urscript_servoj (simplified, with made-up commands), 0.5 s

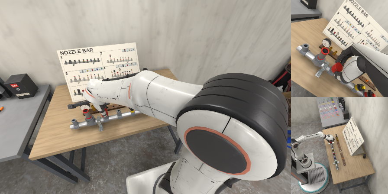R joints -32 -3 123 -41 35 42, 524 247 125, 0 0 -100, 100 9 0, 33, tips 20 38 177, 34 93 179, 9 92 178, -14 61 80, -31 59 72. Torso joints 430. Base. Camera 20 134 681, 69 -20 -70, -28 -96 0
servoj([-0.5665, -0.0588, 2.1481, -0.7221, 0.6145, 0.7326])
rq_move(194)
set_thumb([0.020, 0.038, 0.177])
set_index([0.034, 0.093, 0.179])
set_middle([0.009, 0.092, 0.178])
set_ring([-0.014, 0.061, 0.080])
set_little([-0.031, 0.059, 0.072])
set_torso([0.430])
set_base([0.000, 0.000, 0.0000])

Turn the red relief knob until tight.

servoj([-0.7328, 0.1227, 1.9427, -1.0884, 1.2401, 1.3850])
rq_move(221)
set_thumb([0.026, 0.059, 0.172])
set_index([0.033, 0.081, 0.176])
set_middle([0.008, 0.084, 0.175])
set_ring([-0.015, 0.062, 0.079])
set_little([-0.030, 0.059, 0.073])
set_base([0.000, 0.000, 0.0001])
